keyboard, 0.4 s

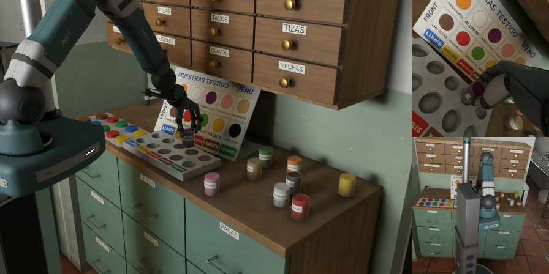R -62 546 1382, 0 100 0, 67 0 74, 37, tips 15 21 124, 22 74 125, 4 74 125. Base. Camera 1500, 0 38 92, 100 0 0

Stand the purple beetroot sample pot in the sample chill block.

> a25 f12 w38 q4 x15
